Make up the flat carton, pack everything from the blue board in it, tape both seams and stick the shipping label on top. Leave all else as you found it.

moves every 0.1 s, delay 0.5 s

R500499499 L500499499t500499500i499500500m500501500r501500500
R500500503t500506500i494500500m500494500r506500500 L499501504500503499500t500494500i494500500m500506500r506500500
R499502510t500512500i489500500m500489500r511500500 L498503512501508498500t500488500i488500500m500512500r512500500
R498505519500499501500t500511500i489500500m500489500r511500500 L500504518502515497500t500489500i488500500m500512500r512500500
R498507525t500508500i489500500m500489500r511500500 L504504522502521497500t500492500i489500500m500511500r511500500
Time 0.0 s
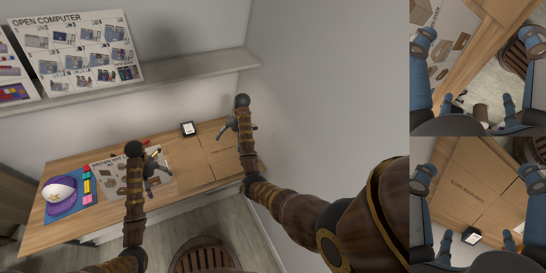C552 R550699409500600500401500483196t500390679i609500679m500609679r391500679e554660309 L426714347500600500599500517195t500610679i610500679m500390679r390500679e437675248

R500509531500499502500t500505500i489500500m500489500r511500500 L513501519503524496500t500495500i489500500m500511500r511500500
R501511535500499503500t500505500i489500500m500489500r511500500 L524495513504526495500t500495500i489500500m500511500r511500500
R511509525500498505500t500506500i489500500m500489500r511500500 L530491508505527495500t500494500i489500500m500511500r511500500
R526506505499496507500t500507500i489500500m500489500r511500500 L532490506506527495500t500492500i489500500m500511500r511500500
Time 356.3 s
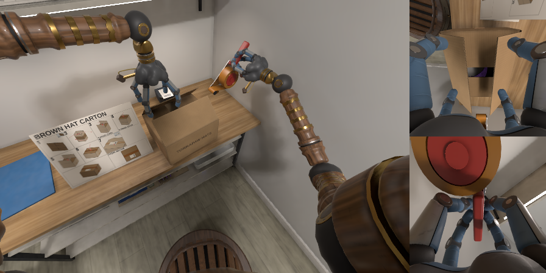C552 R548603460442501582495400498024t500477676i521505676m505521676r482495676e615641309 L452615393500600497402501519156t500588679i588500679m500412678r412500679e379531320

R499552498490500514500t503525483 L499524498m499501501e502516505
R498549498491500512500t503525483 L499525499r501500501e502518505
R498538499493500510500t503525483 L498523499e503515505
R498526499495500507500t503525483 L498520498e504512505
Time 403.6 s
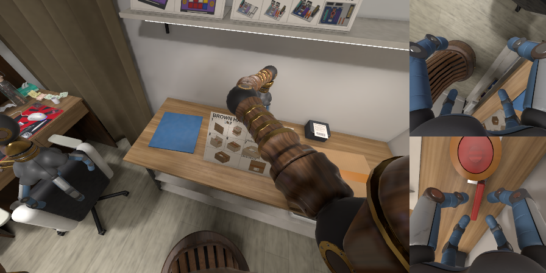C552 R588682444498600497562503579058t500461678i539500679m500539679r461500678e536588359 L373644309502599490418508557156t500587678i588500679m500412679r412500679e329549224

R500489494504500499500t500504500i496500500m500496500r504500500 L507502502501499499500t500495500i495500500m500506500r506500500
R498477489508500498500 L512504505502498497500t500489500i490500500m500511500r511500500
R495468485511500497500t500504500i495500500m500496500r504500500 L514506506503498496500t500489500i488500500m500513500r513500500
R495464483512500496500t500504500i495500500m500496500r504500500 L516507506504498496500t500492500i488500500m500513500r513500500
R495461481513500495500i495500500m500496500r504500500e451482481 L519508508504497495500i488500500m500512500r512500500
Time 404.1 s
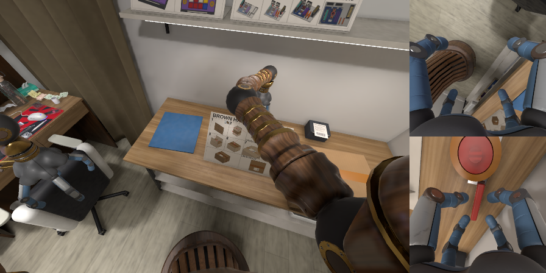C552 R588682444498600498562503579058t500461678i539500679m500539679r461500678e536588359 L373644309502599490418508557156t500587678i588500679m500412679r412500679e329549224

R495458479514500495500t500501500i497500499m500497499r503500499 L524509511504496494500t500496500i489500500m500505500r505500500
R494454477515500495500t500507497i489500495m500488495r511500495 L528511513505496493500t500495500i495500500m500505500r505500500e499522511
R490452474514500495500t500501500i498500499m500498499r502500499 L531513515506496493500t500491500i497500500m500504500r504500500e499524510
R486452470512500495500t500505498i492500497m500492497r508500497 L532515515506495492500t500494500i490500499m500512499r512500499e499530506
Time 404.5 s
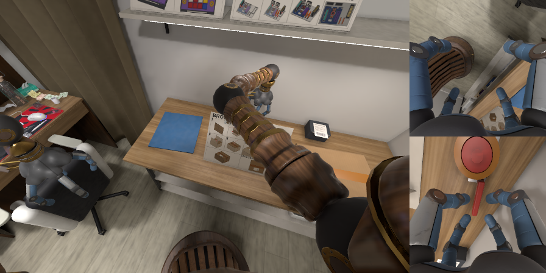C552 R587674440500600509562493578051t500465678i535500679m500535679r465500679e520584355 L377645311506600492417509555136t500578678i579500679m500422679r422500679e328553224

R482454467509500496500t500508496i487500494m500488494r513500494 L533515516506495491500t500499500i498500500m500502500r502500500e500534506
R480454465507501498500t500498501i503500502m500503502r497500502 L533513517506495491500t500497500i497500500m500503500r503500500e501532507
R479457465506501499500t500500501i501500501m500501501r499500501 L532512519506495490500t500498500i504500500m500496500r496500500e503533508
R479458466504503500500t500494504i511500506m500511506r489500506 L531510521506495490500m500497500r497500500
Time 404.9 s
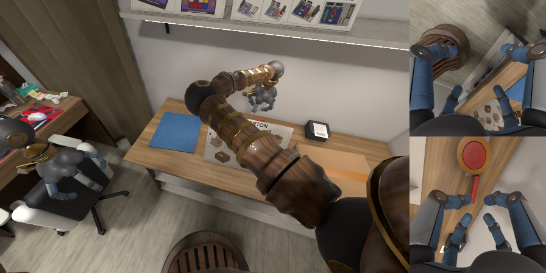C552 R584655432507595531560471574040t500469678i529500677m500529677r471500677e499575346 L388650316515599499415514552120t500572678i566500679m500432679r432500679e328561227

R480467468499510505500i507500503m500507503r493500503 L530507524507494491500
R481477473495518511500 L529503527507494490500
R486489481491523514500 L527500530506495490500
R489500488489524515500 L525498531505495491500
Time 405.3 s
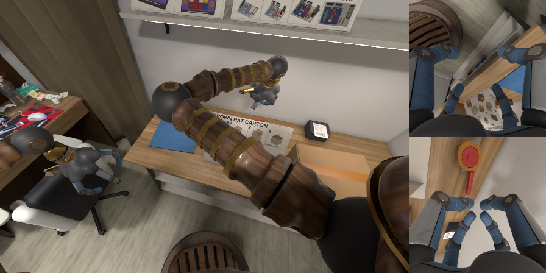C552 R576634419513588546558456568025t500476675i519500674m500520673r480500673e480567331 L402657324528596508414521547109t500566679i562500679m500438678r438500678e328574231

R492509492488525514500e509484509 L524497532505495491500e507523517
R493514492487526512500e510490511 L524497531505496490500e508524516
R493518491487526511500 L524497529505496490500e510526514
R493520492488525510500 L522497528505495491500e511526514
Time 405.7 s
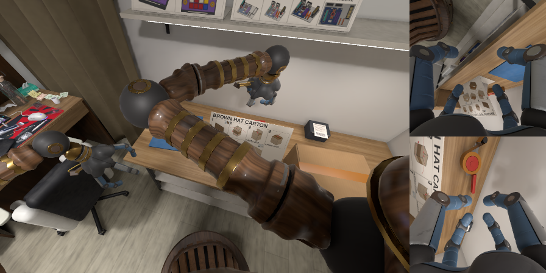C552 R567619405513588546571459558041t500470679i530500679m500530679r470500679e469556319 L416660336541589519414530542109t500565679i565500679m500436678r436500678e331588236

R494521493488524508500 L519498525505496492500e510522513
R495519493489523506500 L517498521504497493500
R496515494491518504500 L513498516503497495500
R498510495493512503500 L510498511502498496500
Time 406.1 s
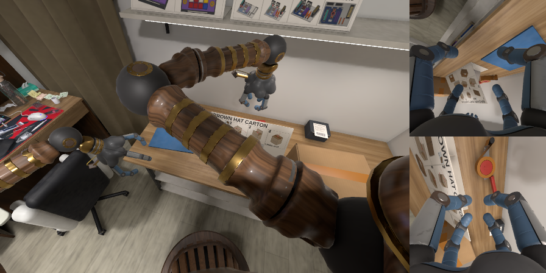C552 R562622400508596526594484530042t500470679i530500679m500531679r469500679e472548321 L427659349552581527417540538109t500565679i565500679m500435678r435500678e334598243

R499505497497506502500 L505499505
L502499501
R502499499500500500500
R502499499
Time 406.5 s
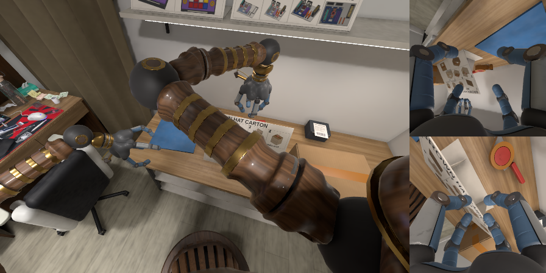C552 R558631396502600507600498494042t500470679i530500679m500531679r469500679e476550326 L436658361560573534420548536110t500565679i565500679m500435678r435500678e338607249

hold
B499498495
B497494485
R503500499 B495490474
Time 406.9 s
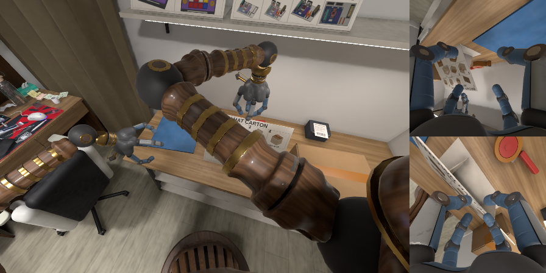C552 R557634395500600500598500482042t500470679i530500679m500531679r469500679e478552328 L438658364562570536422551536110t500565679i565500679m500435678r435500678e339610250

B493486464
B490483454
B488480446
B487477439
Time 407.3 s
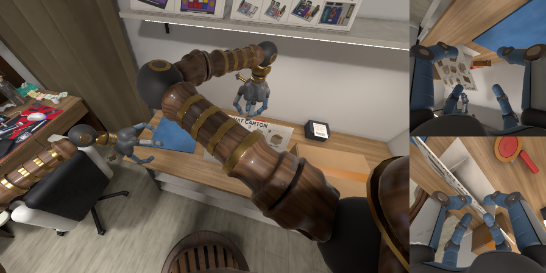C552 R557634395500600500598500482042t500470679i530500679m500531679r469500679e478552328 L439658364562570536422551536110t500565679i565500679m500435678r435500678e340610250

B486475433
B484473428
B484472424
B483471422
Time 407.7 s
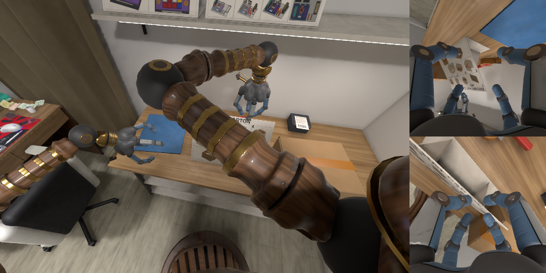C552 R558634395500600500598500482042t500470679i530500679m500531679r469500679e479552328 L439658364562570536422551536110t500565679i565500679m500435678r435500678e340610250

B483471422
B483472424
B484473427
B485475431
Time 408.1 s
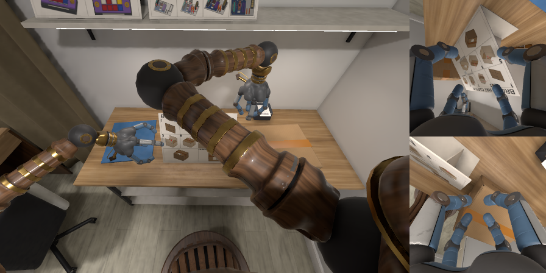C552 R557634395500600500598500482042t500470679i530500679m500531679r469500679e478552328 L439658364562570536422551536110t500565679i565500679m500435678r435500678e340610250

B487477436
B488479443
B490482452
B492485461
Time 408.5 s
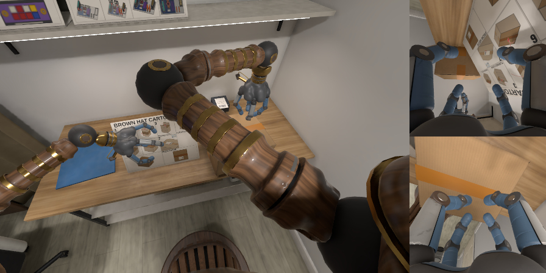C552 R557634394500600500598500482042t500470679i530500679m500531679r469500679e477552328 L438658364562570536422551536110t500565679i565500679m500435678r435500678e339610250

B495489471
B497493482
B498497492
hold
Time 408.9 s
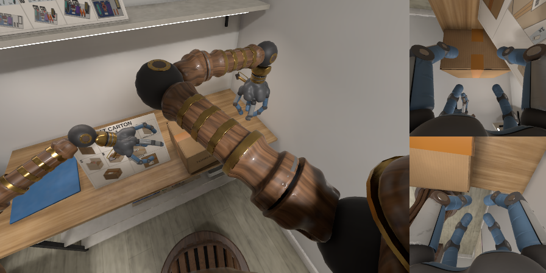C552 R557634395500600500598500482042t500470679i530500679m500531679r469500679e477552328 L438658364562570536422551536110t500565679i565500679m500435678r435500678e339610250

hold
hold
hold
hold
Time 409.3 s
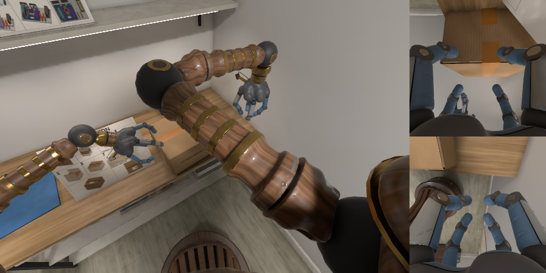C552 R556634395499600500598501482042t500470679i530500679m500531679r469500679e477552328 L438658364561570536421551536110t500565679i565500679m500435678r435500678e338610250

L505500511
L507504521
L508514518500499500500
L507523511
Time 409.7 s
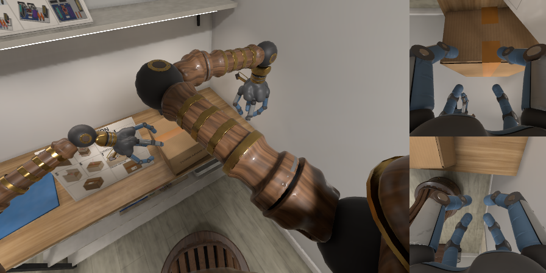C552 R557634395500600500598500482042t500470679i530500679m500531679r469500679e478552328 L438658364562570536422551536110t500565679i565500679m500435678r435500678e340610250

L507521506
L510513504
L515505507e506503515
L521501511e507501522
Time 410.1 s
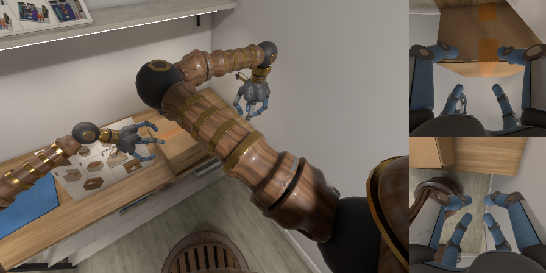C552 R557634395500600500598500482042t500470679i530500679m500531679r469500679e478552329 L440659369562570536422551536110t500565679i565500679m500435678r435500678e341611256

L526500515e510502527
L530500517e513503530
L532499517e515504530
L531499517e516504530
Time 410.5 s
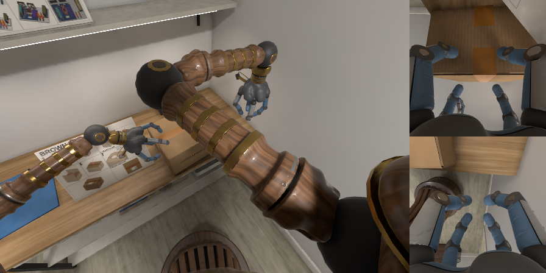C552 R557634395500600500598500482042t500470679i530500679m500531679r469500679e478552328 L443667373562570537422551535110t500565679i565500679m500435678r435500678e345616259

L531499517e517504530
L531499517e518503530
L531499518t500500501e519503529
L531499518e520502528
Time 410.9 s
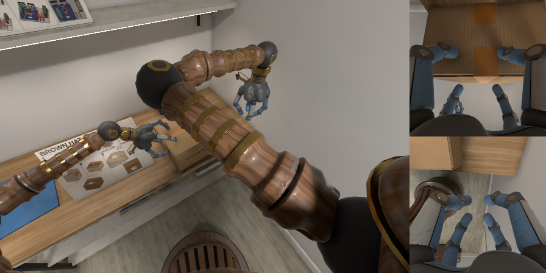C552 R557634395500600500598500482042t500470679i530500679m500531679r469500679e478552328 L454668380561570537421551535110t500565678i565500679m500435678r435500678e349616270

L531499517e520502527
L531499517e521501527
L531499517
L530499517
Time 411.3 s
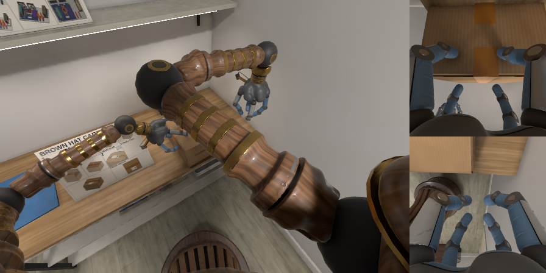C552 R557634395500600500598500482042t500470679i530500679m500531679r469500679e478552328 L467668387561570536421551535110t500565678i565500679m500435678r435500678e356617283

L527499515
L522499512
L513499506
Lt500499499
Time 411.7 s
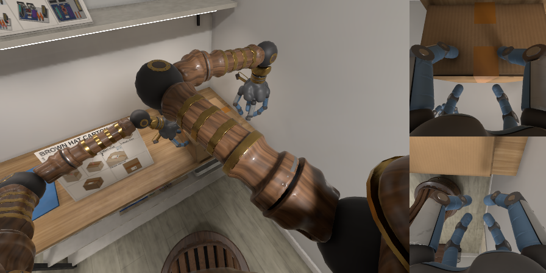C552 R557634395500600500598500482042t500470679i530500679m500531679r469500679e477552328 L480668395561570536421551535110t500565679i565500679m500435678r435500678e364617295

hold
hold
L493492495505501503500
L484484492511503507500
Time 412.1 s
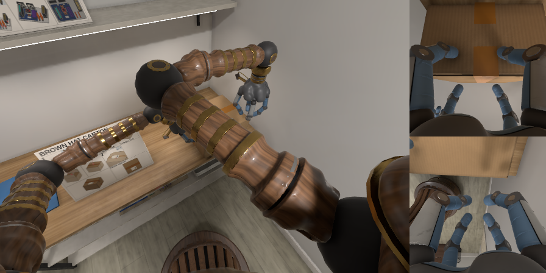C552 R557634394500600500598500482042t500470679i530500679m500531679r469500679e477552328 L491668402561570536421551535110t500565679i565500679m500435678r435500678e373617304

L472479498516505510500t500501500e477483489
L463478508519507513500
L458480518520509516500
L457483525520509517500
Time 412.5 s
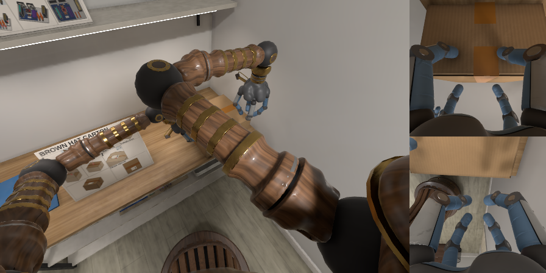C552 R557634394500600500598500482042t500470679i530500679m500531679r469500679e477552328 L492668403561570537421551535109t500564679i565500679m500435678r435500678e374618304

L456484528519508517500
L456484527519508518500
L456484528519507519500
L458486528518506521500
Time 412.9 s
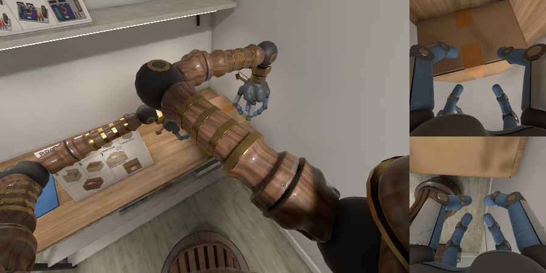C552 R557634394500600500598500482042t500470679i530500679m500531679r469500679e477552328 L480660403554568549419529550110t500565678i565500679m500435678r435500678e364611299

L464492529518505523500
L472500530518503524500
L484512531517501525500
L493521531516499526500
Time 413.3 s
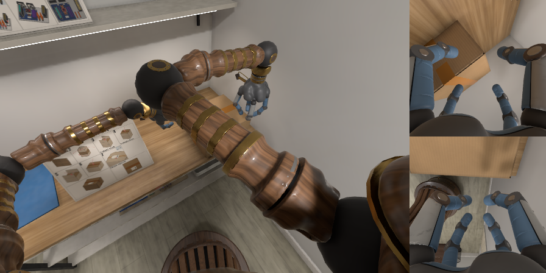C552 R557634394500600500598500482042t500470679i530500679m500531679r469500679e477552328 L460652416545564562424490564110t500565678i565500679m500435678r435500678e356600297

L499526531514497527500
L502528531513495528500
L504528529512495527500
L504527527510494526500
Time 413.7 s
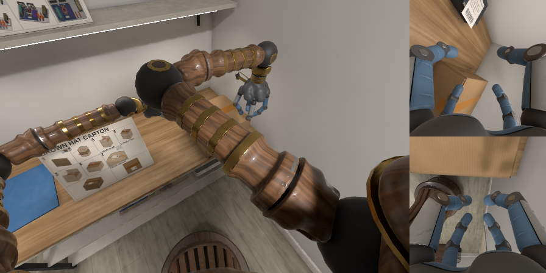C552 R557634395500600500598500482042t500470679i530500679m500531679r469500679e478552328 L443649431530557576440449562110t500565678i565500679m500435678r435500678e355594298

L503522521508495521500
L503515514506496515500
L502508506503497508500
hold
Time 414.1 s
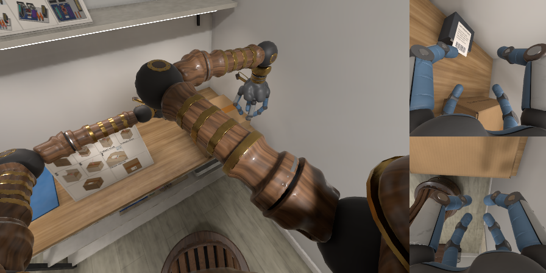C552 R557634394500600500598500482042t500470679i530500679m500531679r469500679e478552328 L440660446507547588468418547110t500565678i565500679m500435678r435500678e368605306

hold
hold
hold
hold
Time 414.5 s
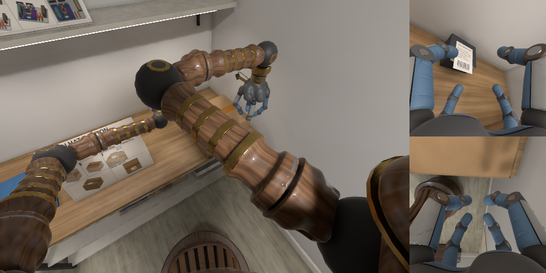C552 R557634394500600500598500482042t500470679i530500679m500531679r469500679e477552327 L439669456488535593494406535110t500565678i565500679m500435678r435500678e382612314

Lt500488502i515500500m500506502r485500500
Lt500492504
Lt500492504i515500500m500506502r485500500
Lt500489502i509500500m500506502r491500500
